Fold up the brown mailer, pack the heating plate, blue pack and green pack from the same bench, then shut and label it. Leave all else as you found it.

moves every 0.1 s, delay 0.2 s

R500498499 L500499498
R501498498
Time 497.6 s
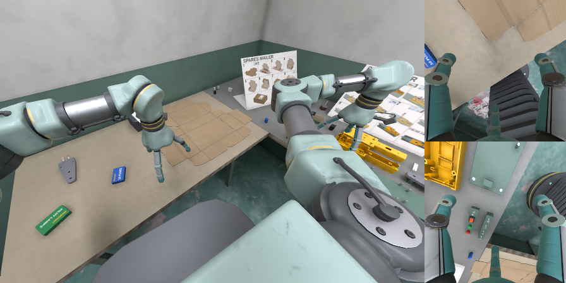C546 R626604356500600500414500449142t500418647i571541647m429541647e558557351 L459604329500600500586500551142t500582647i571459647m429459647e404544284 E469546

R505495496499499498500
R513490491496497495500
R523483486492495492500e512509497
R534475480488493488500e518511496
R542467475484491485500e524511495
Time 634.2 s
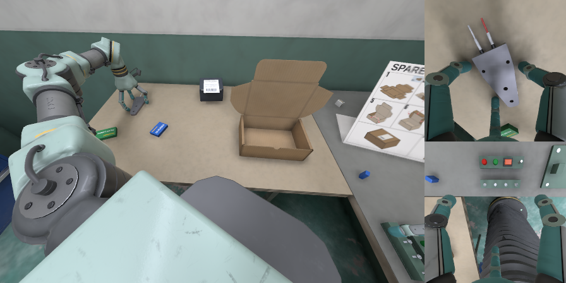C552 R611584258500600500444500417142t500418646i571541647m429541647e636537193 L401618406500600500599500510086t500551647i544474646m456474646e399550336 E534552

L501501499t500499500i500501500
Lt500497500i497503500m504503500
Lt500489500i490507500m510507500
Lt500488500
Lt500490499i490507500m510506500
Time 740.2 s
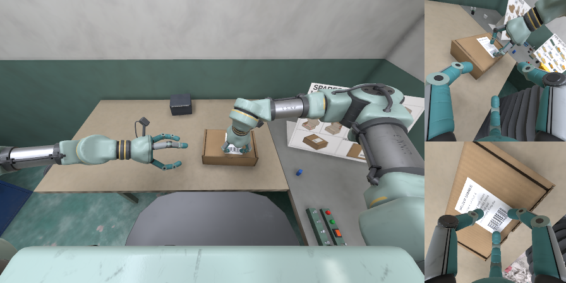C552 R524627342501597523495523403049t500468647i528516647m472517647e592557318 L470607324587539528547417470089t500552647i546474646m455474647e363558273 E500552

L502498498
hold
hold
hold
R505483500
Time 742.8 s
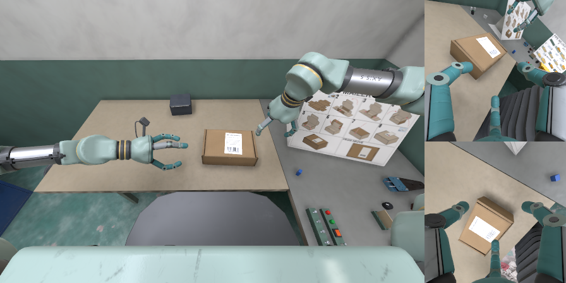C552 R556602346501597523495523403104t500440647i552530647m448530646e618541300 L470607323587539528547417470089t500552647i546474646m455474647e362558273 E500552

hold
hold
hold
hold
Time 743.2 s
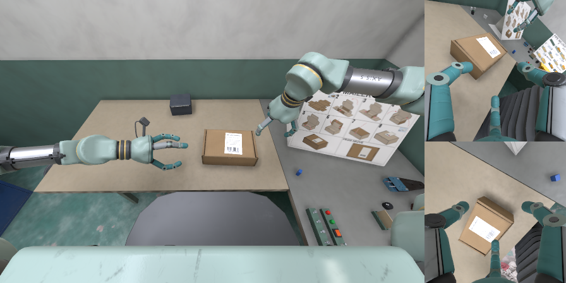C552 R556602346501597523495523403104t500440647i552530647m448530646e618541300 L470607323587539528547417470089t500552647i546474646m455474647e362558273 E500552

done
